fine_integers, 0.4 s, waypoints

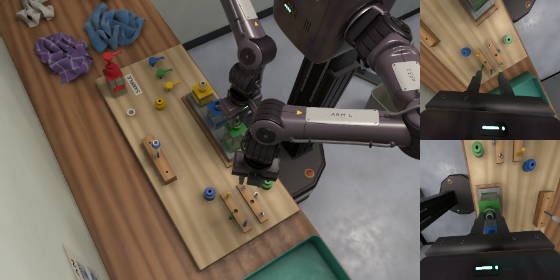R 377 107 204, 1 0 -100, 100 1 1, 25. L 454 293 226, 0 0 -100, -77 64 0, 37. Base. Camera 770 558 1168, -26 -40 -88, -86 50 3
37705,10653,20412,22073,22256,18,2483,45355,29329,22566,13392,-28382,-5,3696,0,0,0

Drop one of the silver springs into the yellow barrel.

38569,10149,23412,22167,22162,68,4183,44780,27350,20566,15233,-27473,-18,2596,-36,35,-1
